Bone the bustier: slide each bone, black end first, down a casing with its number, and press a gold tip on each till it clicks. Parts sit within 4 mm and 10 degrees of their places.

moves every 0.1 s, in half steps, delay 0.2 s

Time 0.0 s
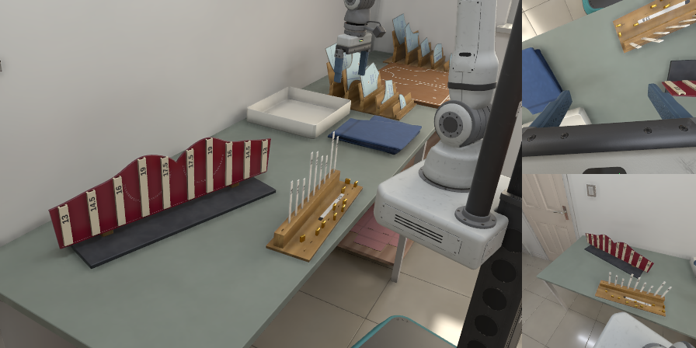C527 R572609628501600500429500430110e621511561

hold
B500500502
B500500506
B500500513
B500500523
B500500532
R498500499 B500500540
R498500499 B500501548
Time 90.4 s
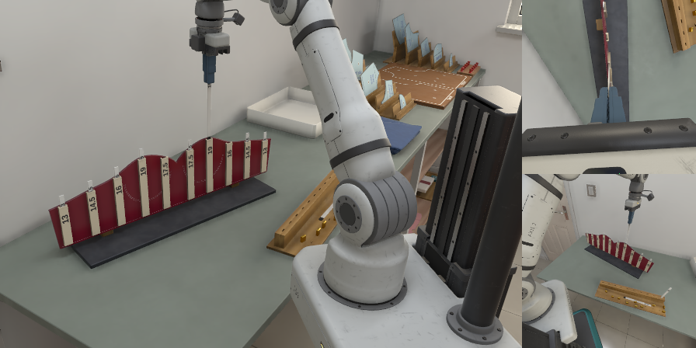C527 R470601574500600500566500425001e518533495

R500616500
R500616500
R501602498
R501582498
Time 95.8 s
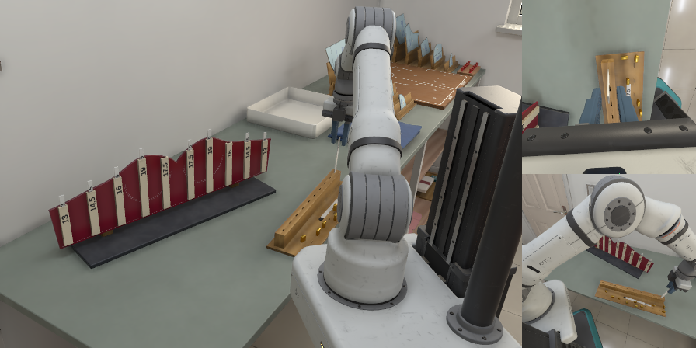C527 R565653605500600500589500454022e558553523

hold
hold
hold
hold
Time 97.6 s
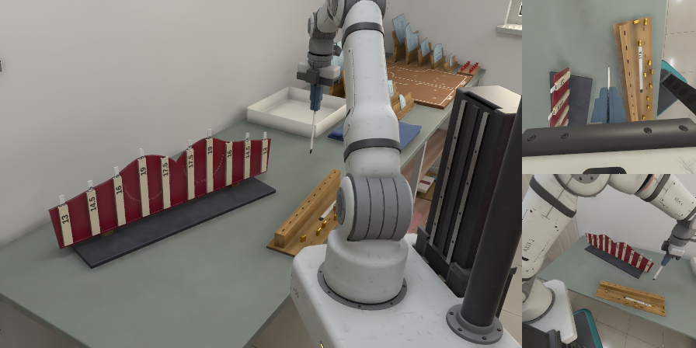C527 R541623595500600500583500445001e547536507

R406468460499512502500
R406468460499512502500
R406466460500512500500
R403468463500512500500
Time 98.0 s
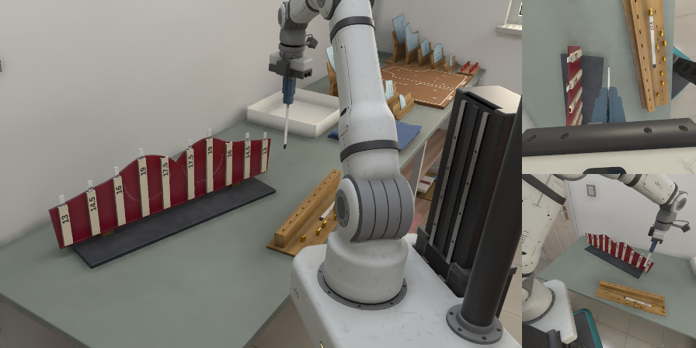C527 R521616587500600500578500437001e539531500

R403470467499514502500
R410478485499514502500
R421488501500512500500
R436498518498508499500
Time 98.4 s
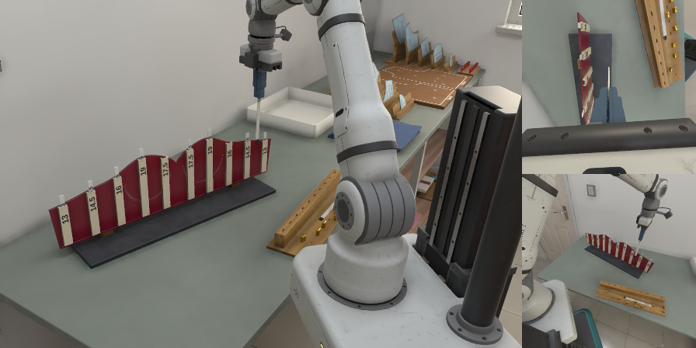C527 R501609579500600500572500430001e532529495

R453504524497506501500
R477504517
hold
R500498500502500501500
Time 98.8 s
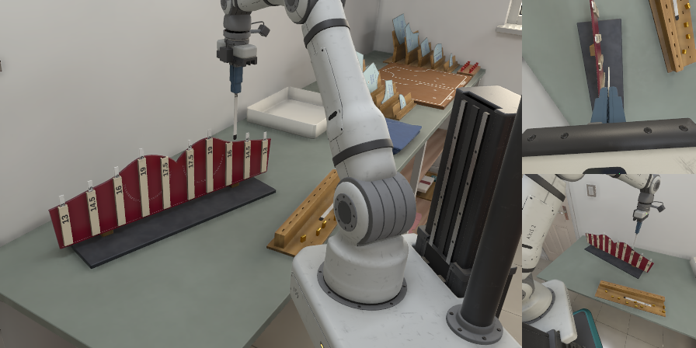C527 R487608582501600499567499425001e525534499

hold
hold
R495502507
R489506513
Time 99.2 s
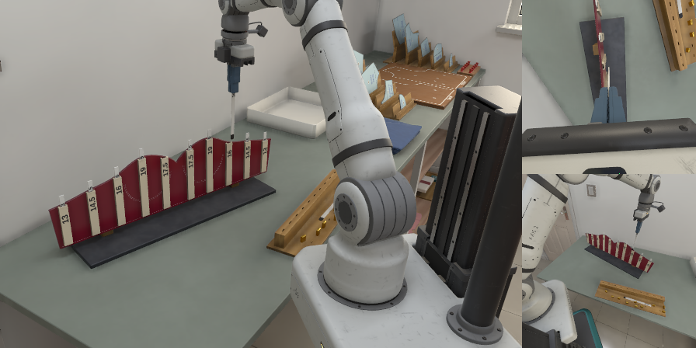C527 R486608582500600500566500425001e524535500

R488512517
R489514513
R495514507
R497516501
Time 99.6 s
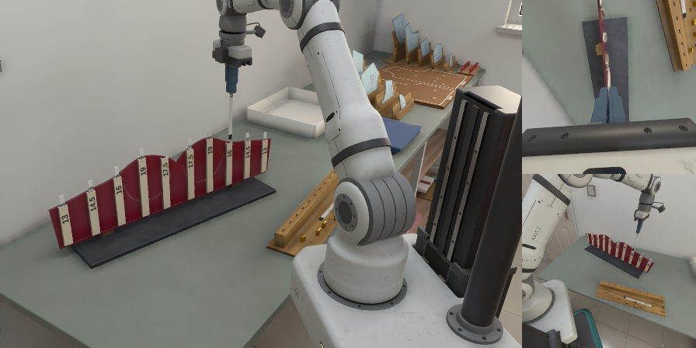C527 R484610585500600500566500425001e523537502

R500518500
R500518500
hold
hold
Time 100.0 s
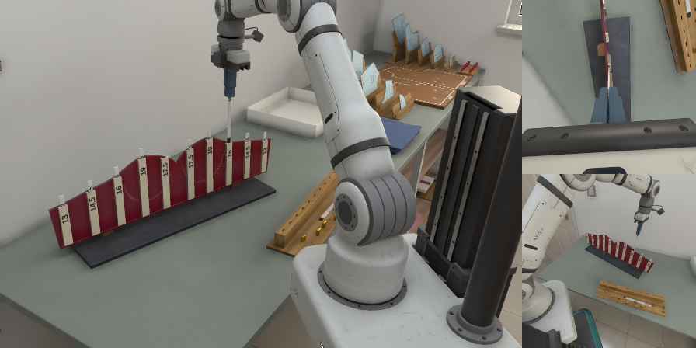C527 R483613586500600500566500425001e522538503

hold
R500522500
R500544500
R500570500
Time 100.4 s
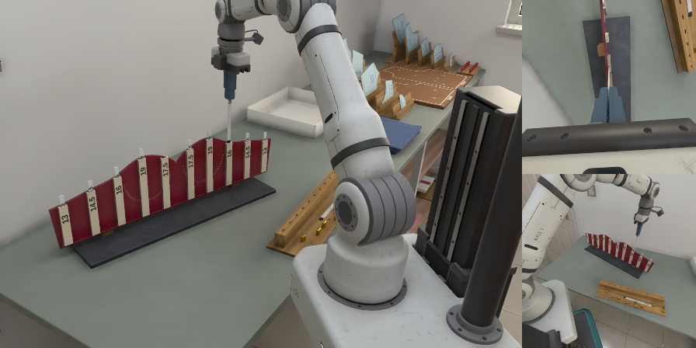C527 R483614586500600500566500425001e522538503

R500588500
R500598500
R500598500
R500580500
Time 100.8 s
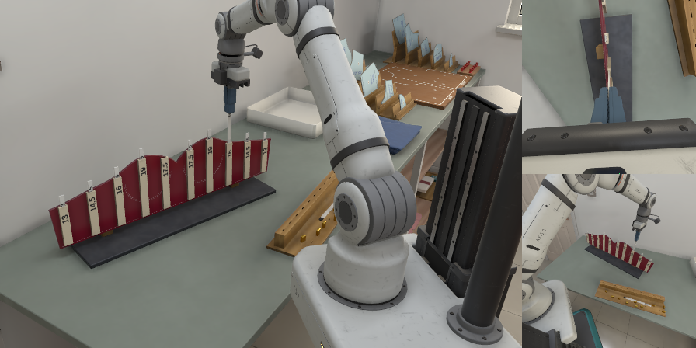C527 R483626586500600500566500425001e521541506

R500562500
R500542500
R500530500
R500516500
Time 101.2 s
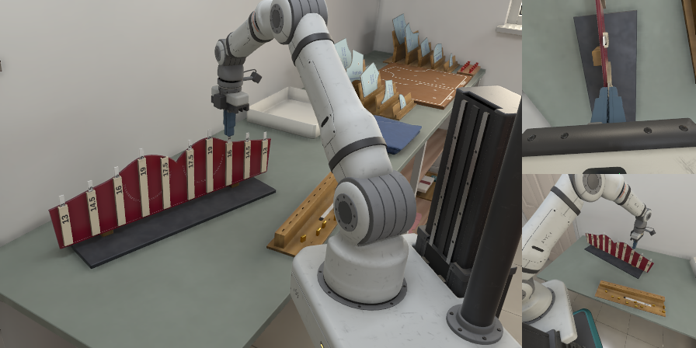C527 R483642586500600500566500425001e519546509

hold
hold
R501504498500500500510
R500502500500500500509
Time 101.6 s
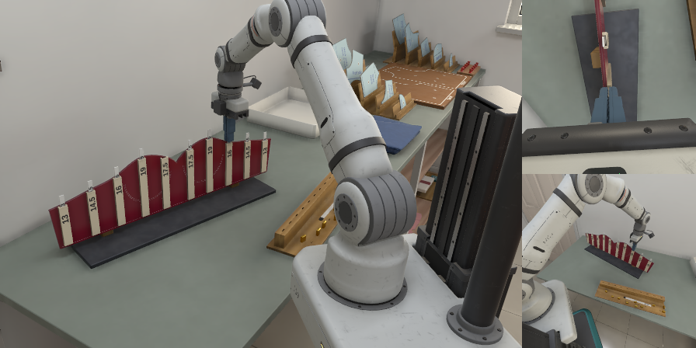C527 R483645586500600500566500425001e519547510

R500500500
hold
hold
R500494500500500500525
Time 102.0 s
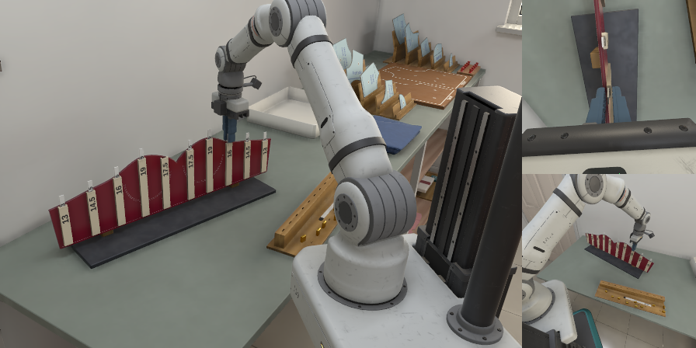C527 R483645586500600500566500425009e519547510

R500474500
R504454499500504500500
R524460498500522500500
R546484497500544500500
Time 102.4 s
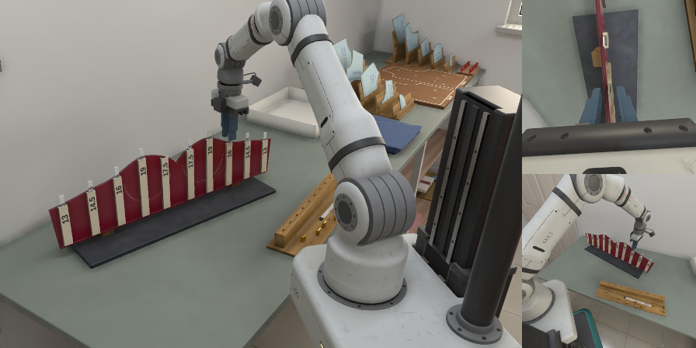C527 R483642586500600500566500425026e519546510

R565510498500562500500
R573524497500572500500
R576530495500574500500
R578530496500574500500
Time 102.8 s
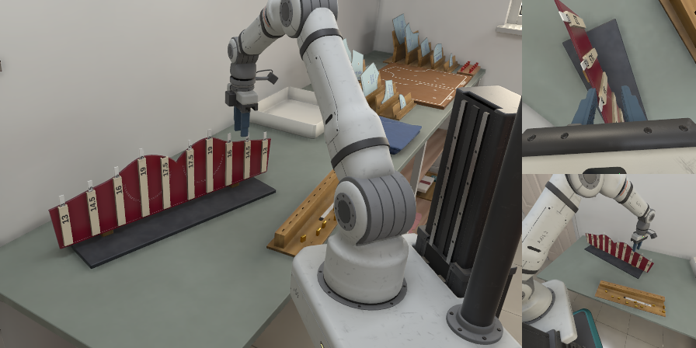C527 R494640585500600500536500407035e524542508

R578530496498576499500
R578530496498576499500
R575530497500574500500
R576530495500574500500
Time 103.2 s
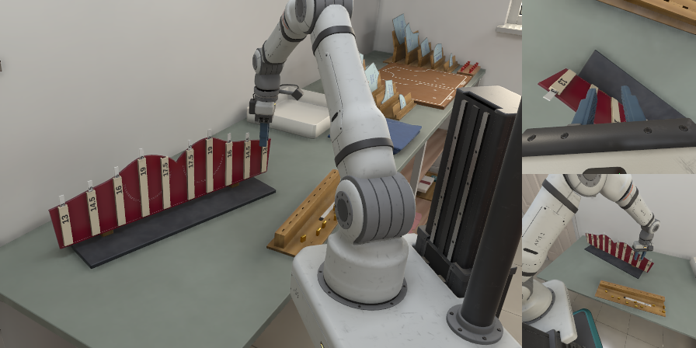C527 R510646584500600500482500402035e531540508

R576530495500574500500
R578530496500576500500
R578530496500576500500
R576530495500574500500
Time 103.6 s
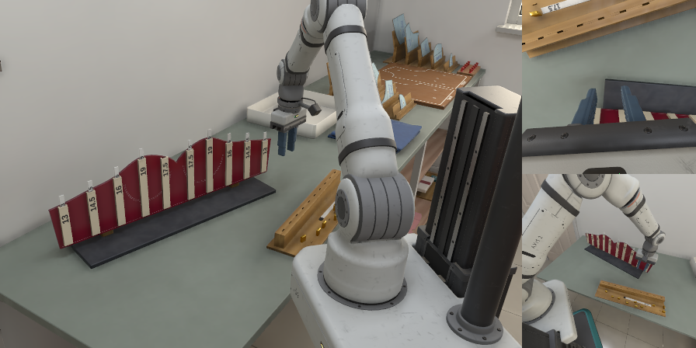C527 R526653583500600500433500426035e538539510

R576532495498574499500
R576530495498574499500
R578530496500576500500
R576530495500576500500
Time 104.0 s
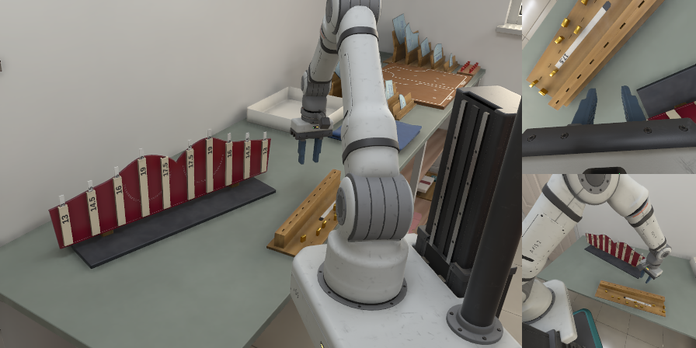C527 R542660582500600500404500472035e546541512

R575530497500574500500
R572530496500570500500
R558524498500556500500
R539514497500538500500
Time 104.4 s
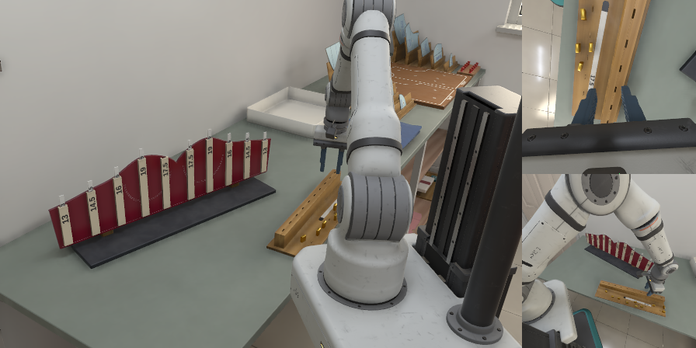C527 R559666581499600500404500527035e554543515

R520506499501520498500
hold
hold
hold
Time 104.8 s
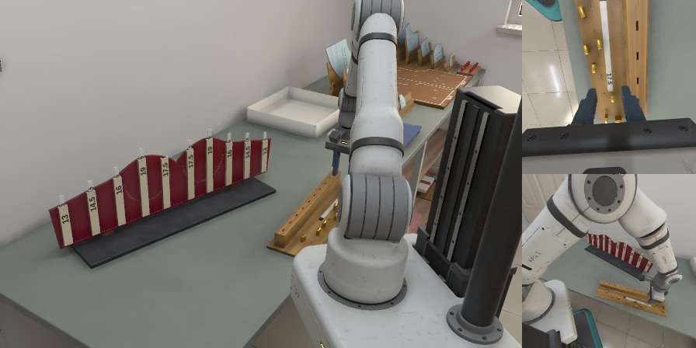C527 R566669581500600500413500549035e559545516

hold
R505512517500504500485
R513524530500508500500
R514534531500508500500
R510536520500506500500
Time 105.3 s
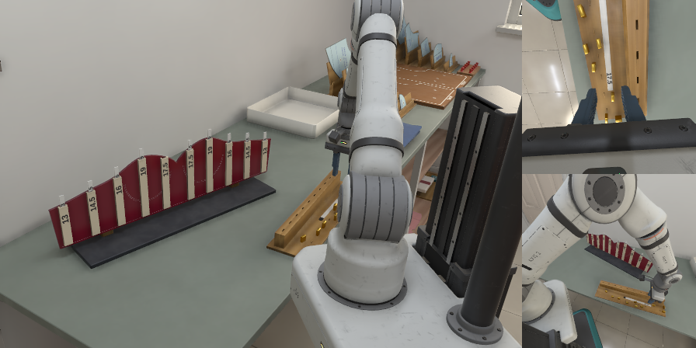C527 R566670582500600500413500550035e560546517

R505538510
R501538504
R499536502
R500530500
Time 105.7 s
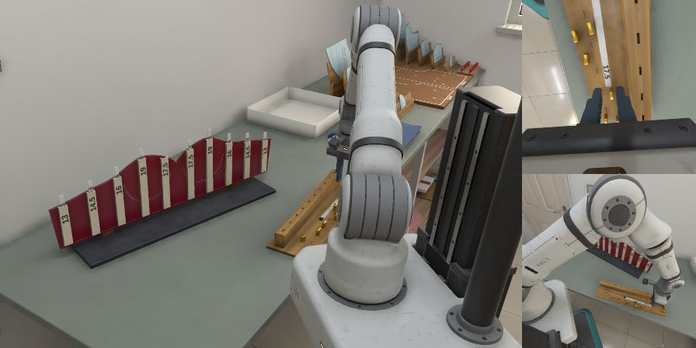C527 R568677587500600500416500554020e561553522

R501520498
hold
R500500500
hold
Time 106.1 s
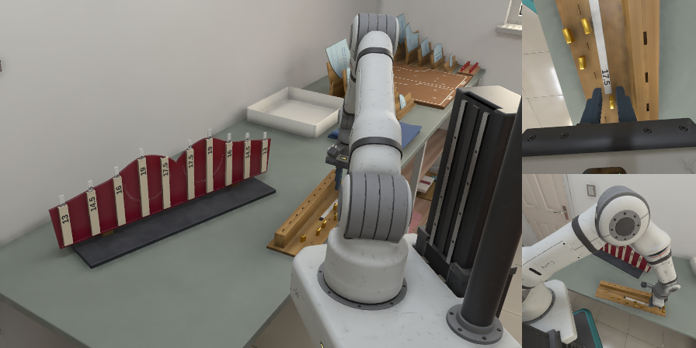C527 R568684587500600500416500554020e561557525

hold
R500504500
R500508500
R500512500
R499512497
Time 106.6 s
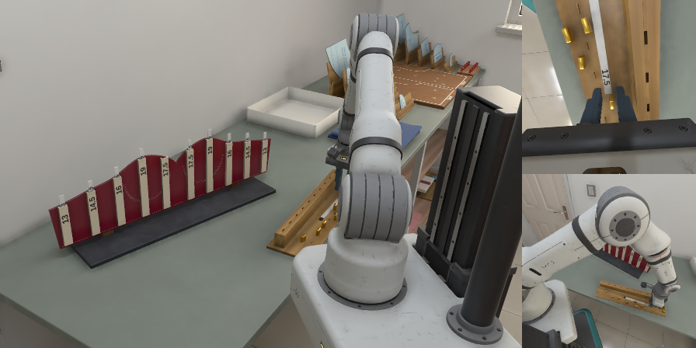C527 R568684587500600500416500554020e561557525

R499512497
R500512500
R499512502
R500510500
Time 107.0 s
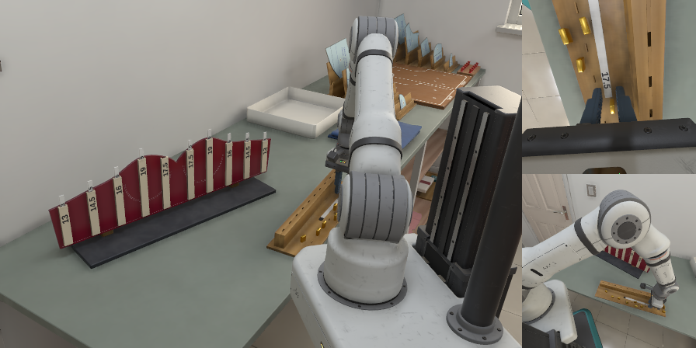C527 R568687587500600500416500554020e561559526

R500500500
hold
hold
hold
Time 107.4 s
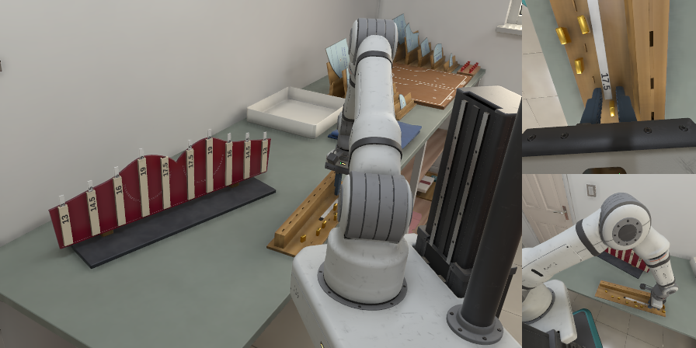C527 R568688587500600500416500554020e561560526

hold
hold
hold
R500500500500500500481
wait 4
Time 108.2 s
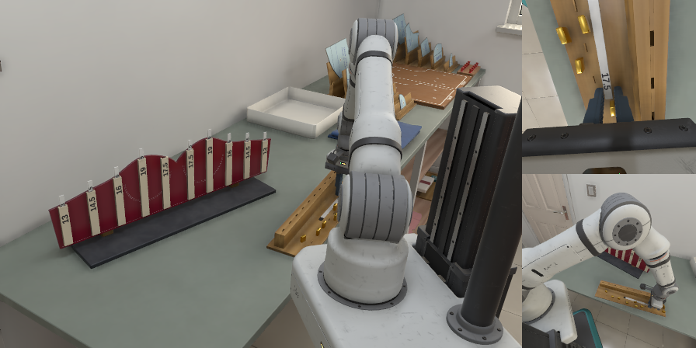C527 R568688587500600500416500554011e561560526

hold
R500472500
R498446499
R493432495
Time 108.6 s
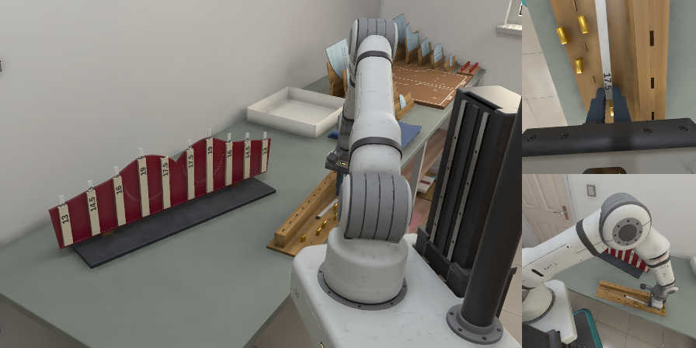C527 R568688587500600500416500554010e561560526

R488438493
R480450491504496499500
R469458485513490500500
R451458476522484499500
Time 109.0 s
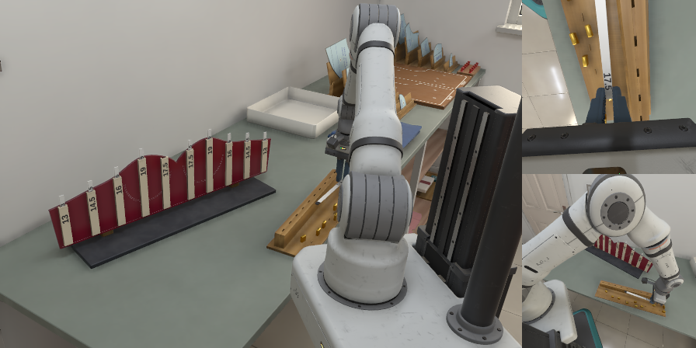C527 R567674586500600501416500554010e560552521

R433454467526480499500
R424454462530476498500
R424454462530476498500
R426456465530478500500
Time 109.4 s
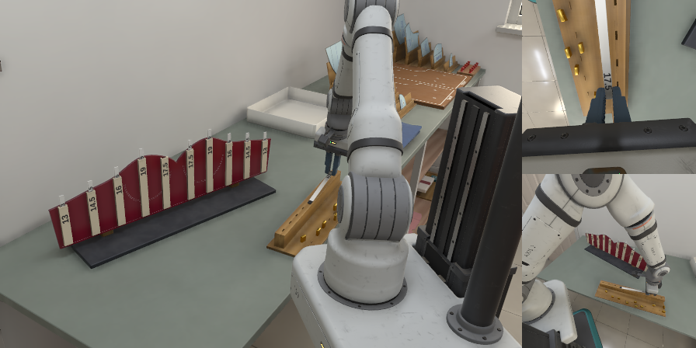C527 R555665581500599517410493542010e555540512

R426456465530478500500
R426458465530478500500
R427456465532476501500
R427458465532476501500
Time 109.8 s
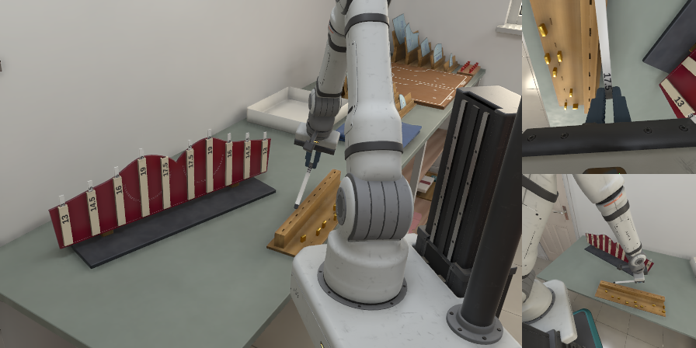C527 R539656573496592539404486524010e547528498

R423458466531476503500
R419462465529476502500
R420466467529476502500
R420470467531476503500
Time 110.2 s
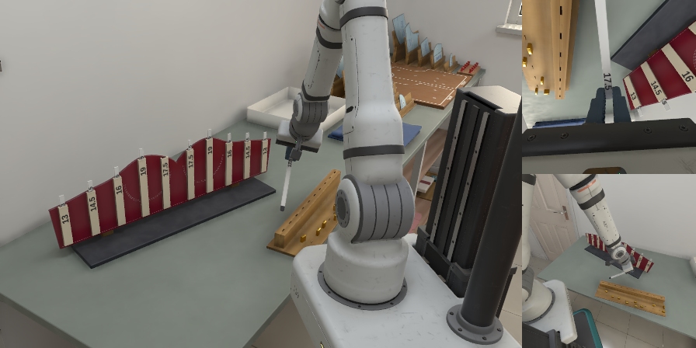C527 R524647566487581557402482503010e542522486

R419472466528476504500
R415474465528474504500
R412478466528474504500
R410482466528474506500
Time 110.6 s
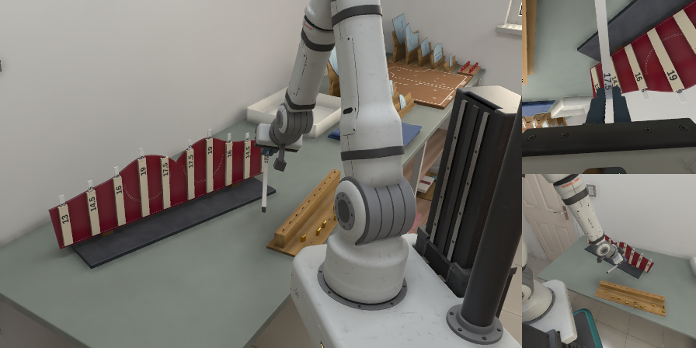C527 R507641559475567570403483482010e537519480

R408484465528474506500
R408484465530474506500
R408484465530474506500
R408484465529476508500
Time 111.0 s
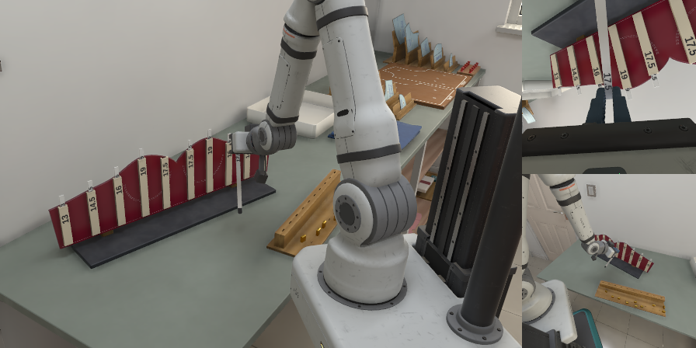C527 R487637551459550576409486461010e529520479

R410484466531478509500
R415484470533480510500
R419486477532482511500
R426488488531486513500
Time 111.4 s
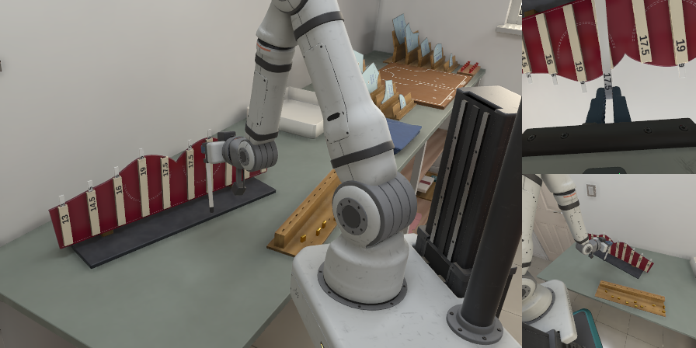C527 R468634544444530577418492443010e518525481

R431492497528488512500
R442496509526492511500
R455498518521496512500
R476500515
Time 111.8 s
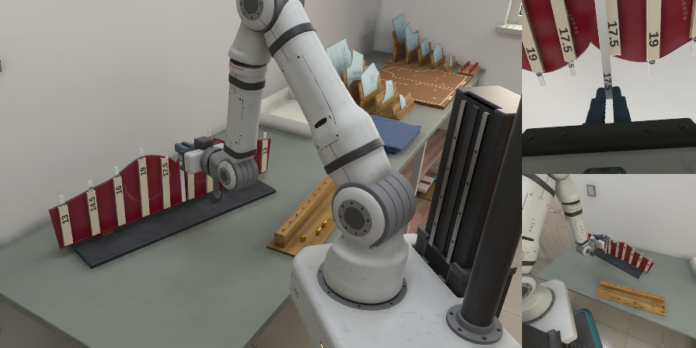C527 R452632542434509575425498434010e505534485

R492500506503500503500
hold
hold
R499478502
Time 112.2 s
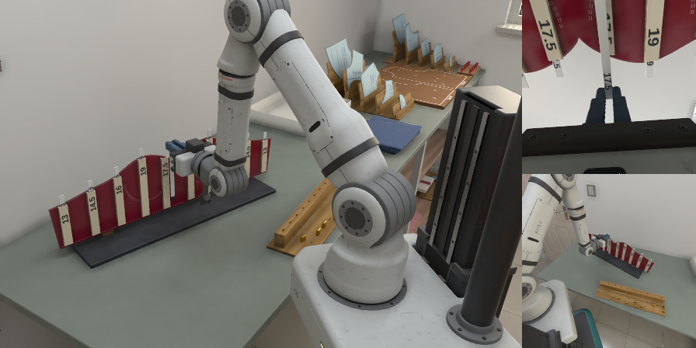C527 R448631544434500575425499434010e499541489

R499454502
R499430502
R497414503
R496402505
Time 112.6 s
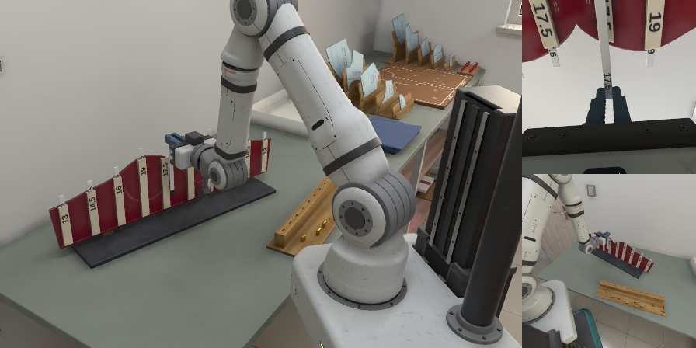C527 R448625545434500575425499434010e502537487

R496402505
R490416509
R484436515
R476466519
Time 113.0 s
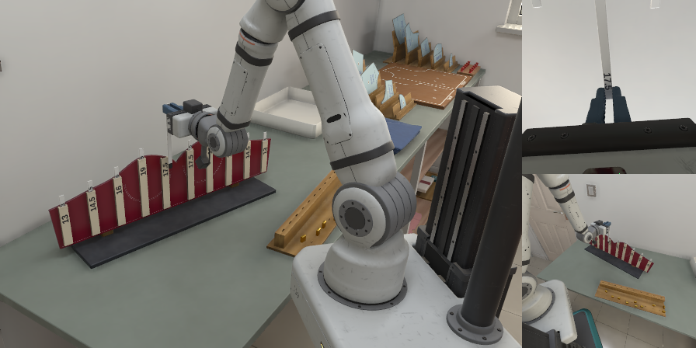C527 R447605546434500575425500434010e514524475

R475490521
R482500515
hold
hold
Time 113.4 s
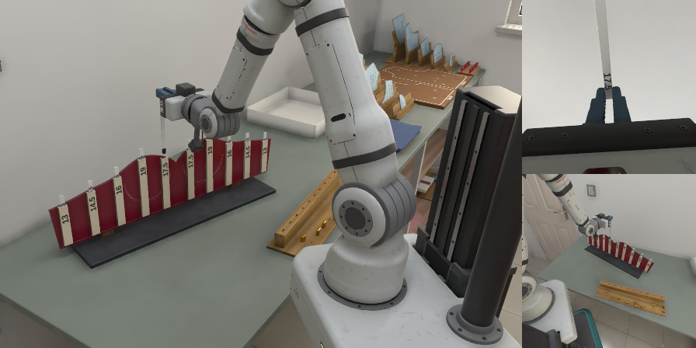C527 R442599550434500575425500434010e518521471

hold
hold
R500504500
R500510500
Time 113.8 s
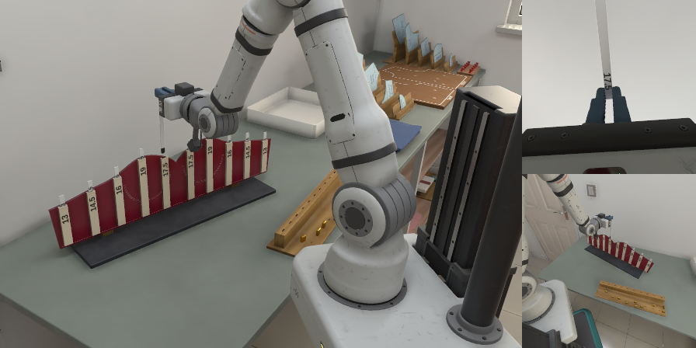C527 R442599550434500575425500434010e518522472

R500512500
R503512499
R503510499
R500510500
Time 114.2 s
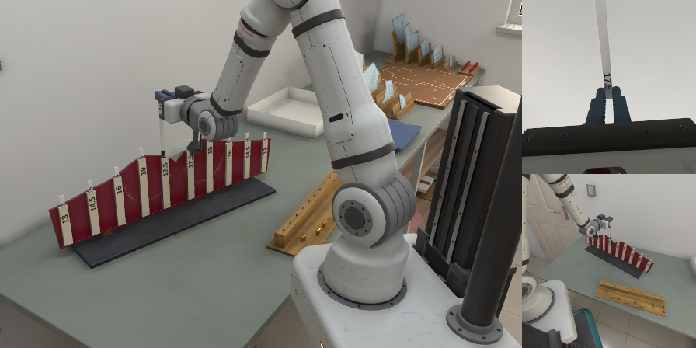C527 R442601550434500575425500434010e517522473

R499512502
R500512500
R500512500
R500512500
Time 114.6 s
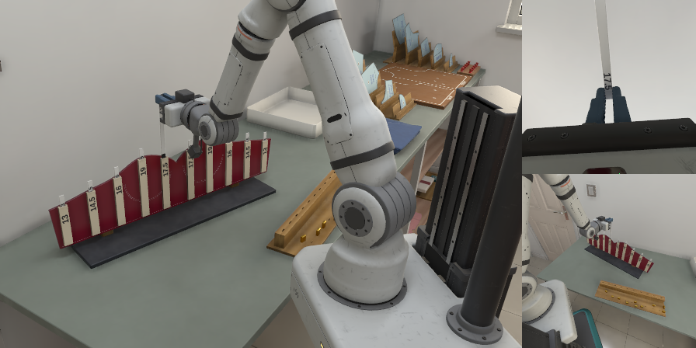C527 R442604550434500575425500434010e515523474

hold
hold
hold
R500530500
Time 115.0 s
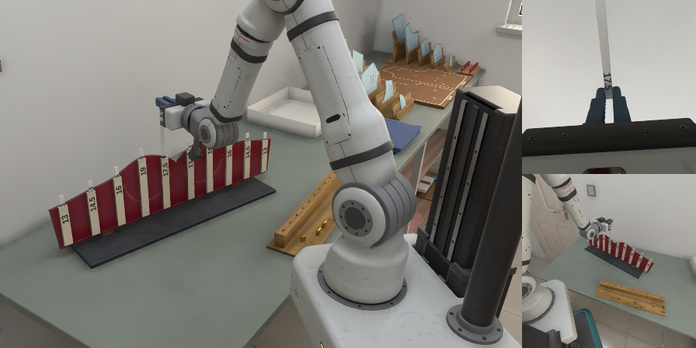C527 R442605550434500575425500434010e514524475

R498558499
R497582501
R500592500
R500598500
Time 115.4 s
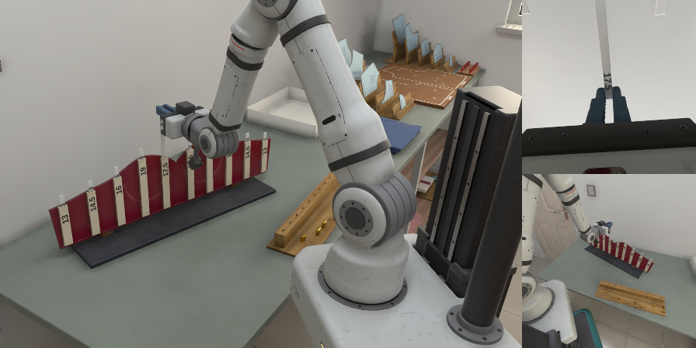C527 R442612550434500575425500434010e510528479

R499600502
R500586500
R500568500
R500548500
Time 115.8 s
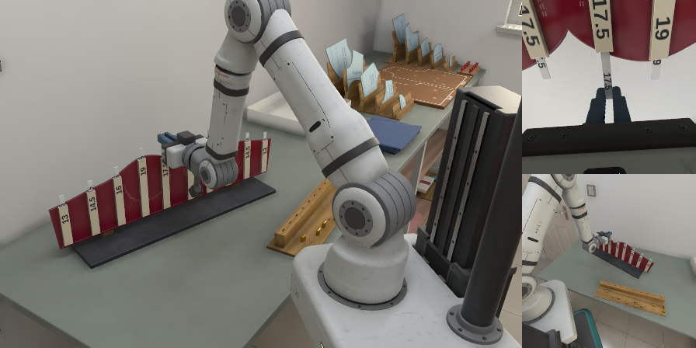C527 R442631550434500575425500434010e499540489

R500532500
R500516500
R500510500499500497500
hold
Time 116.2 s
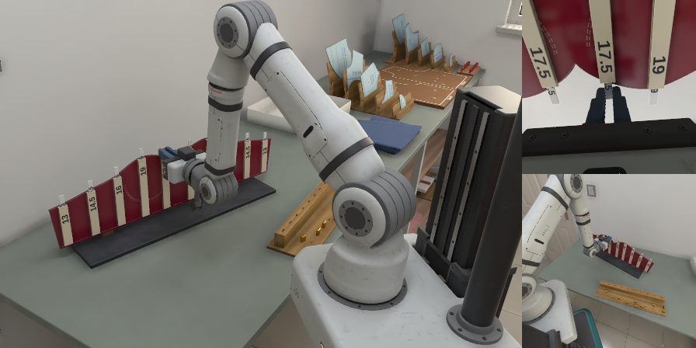C527 R442639550434499575425500434010e494549494

hold
R500508500499500497510
R500504500499500497509
R499498502498500499500
hold
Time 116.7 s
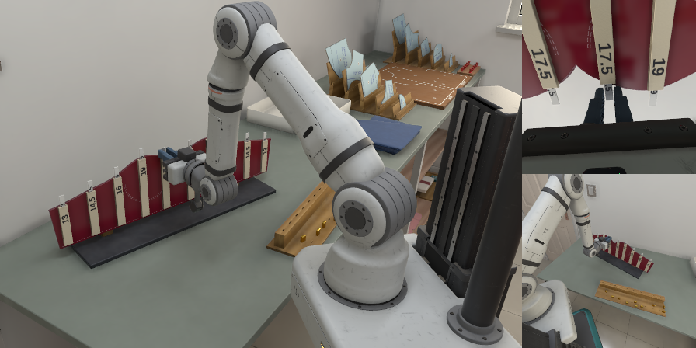C527 R442640550434500575425500434018e494549494

hold
R498498499
hold
R501494498
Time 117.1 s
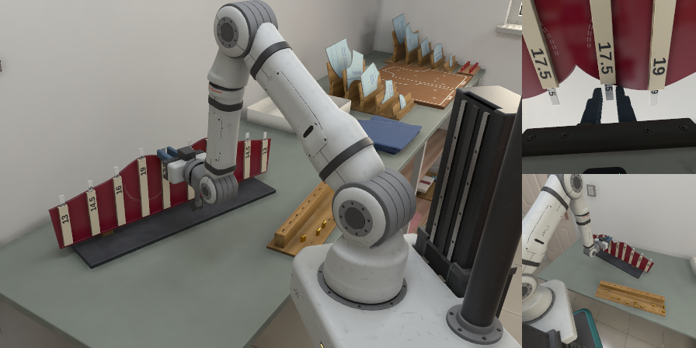C527 R442639550434500575425500434019e494549494

R502476501
R502456501500500500494
R509458499500500494500
R516474497498500487500
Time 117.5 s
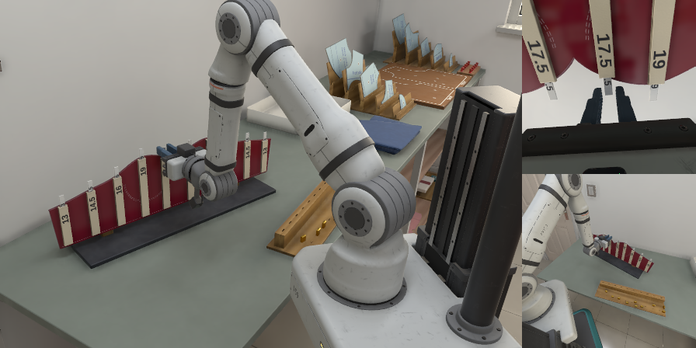C527 R442636550434500575425500434019e495547493

R527496495500500477500
R539512493500502466500
R545520493499500461500
R548522492499500461500
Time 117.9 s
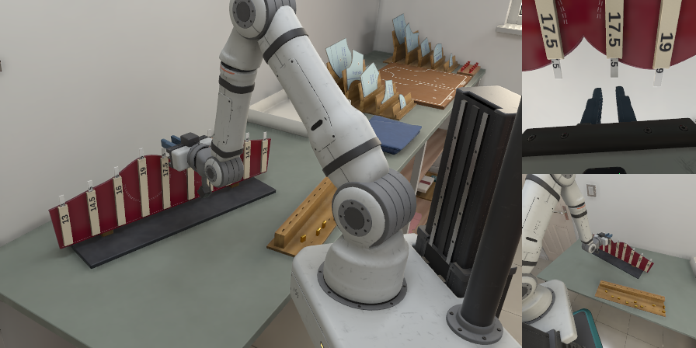C527 R446632549434509575426509434018e501539489

R548524490499498461500
R548524490499496461500
R550524490499496461500
R550524490499496461500
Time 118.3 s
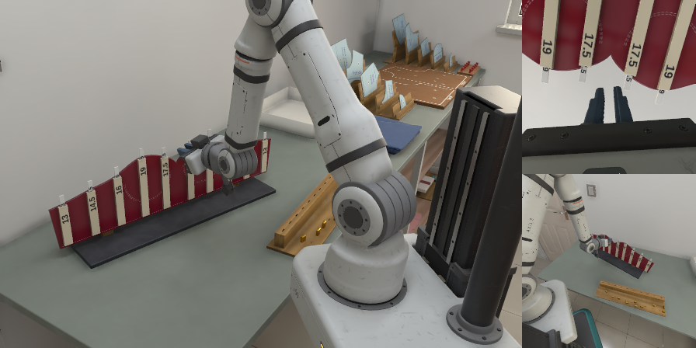C527 R456637547439527574432530433013e508532486

R550524490498494463500
R551524489496492463500
R553524489496490463500
R553524487496490463500
